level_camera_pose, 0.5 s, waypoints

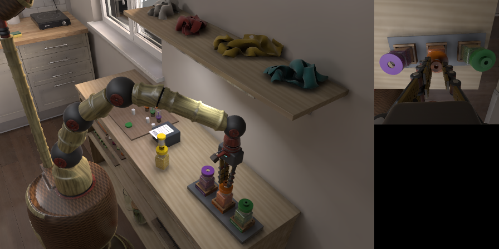R 184 936 873, 0 100 0, 60 0 -80, 23. Base. Camera 1112, 1 60 80, 100 -2 0
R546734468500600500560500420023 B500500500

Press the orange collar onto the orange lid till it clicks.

R546736468500600500560500420012
